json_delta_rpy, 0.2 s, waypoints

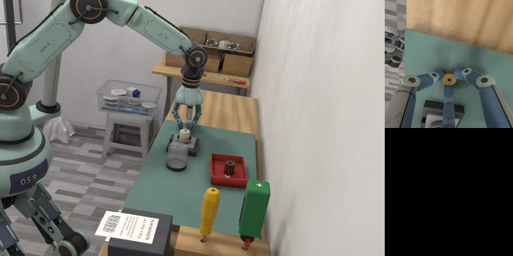R 410 349 41, 1 0 -100, 99 12 1, 22, tips 0 -18 147, 17 9 148, -17 10 148. Base. Camera 980 -694 606, -42 80 -43, 85 51 12

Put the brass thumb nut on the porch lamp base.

{"arm": {"position": {"x": 4.0, "y": -7.6, "z": 21.0}, "rotation": {"roll": 0.0, "pitch": 0.0, "yaw": 2.5}, "grip": 0.05, "thumb": {"thumb_x": 0.0, "thumb_y": 7.0, "thumb_z": -3.0}, "index": {"index_x": -7.0, "index_y": -4.0, "index_z": -4.0}, "middle": {"middle_x": 7.0, "middle_y": -4.0, "middle_z": -4.0}}, "base": {"forward": 0.1, "left": 0.1, "turn_left": 0.0}}
